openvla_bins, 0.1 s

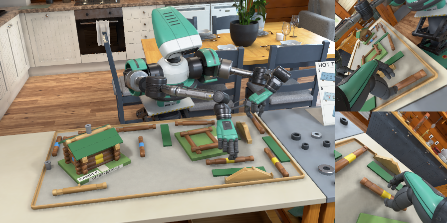R 246 166 1417, 4 91 42, 11 41 -90, 31, tips 15 24 125, 23 70 126, 6 70 125, -10 40 66, -22 39 60. L 409 14 1689, 4 90 43, 99 -10 10, 26, tips 15 -26 124, 24 -67 125, 6 -68 125, -10 -40 66, -22 -39 60. Base. Camera 1627, -4 -90 -42

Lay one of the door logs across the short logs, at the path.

128 128 128 128 128 128 82 128 128 128 128 128 128 128 128 128 128 128 128 128 128 128 129 130 130 128 129 129 68 128 128 128 128 128 128 128 128 128 128 128 128 128 128 128 128 128 128
